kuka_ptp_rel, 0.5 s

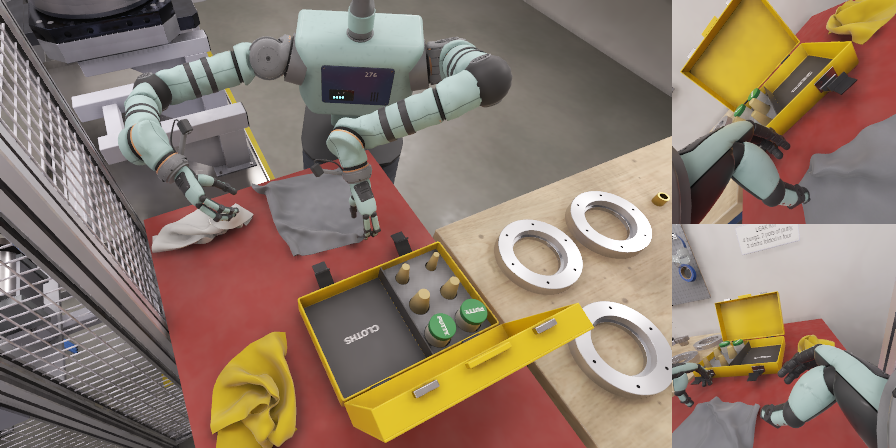R joints 46 78 -18 98 -75 64 -172, 532 -252 161, -18 80 -57, 98 22 0, 40, tips 13 13 104, 18 66 105, 4 66 105. L joints 125 33 -103 105 112 -100 160, 497 22 57, 0 0 -100, -84 -54 0, 50, tips 11 -7 104, 20 -71 106, 3 -68 106. Torso joints 196. Base. Camera 1039 -32 792, -59 0 -81, -5 100 3

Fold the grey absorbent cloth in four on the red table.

R: GRIP(39.8)
L: PTP_REL {A1 0.10, A2 -0.27, A3 -0.20, A4 0.68, A5 -0.05, A6 0.09, A7 0.90}
L: GRIP(50.3)
L: SET_thumb({thumb_x 0.6, thumb_y -1.1, thumb_z 0.3})
L: SET_index({index_x -2.0, index_y 2.3, index_z -1.2})
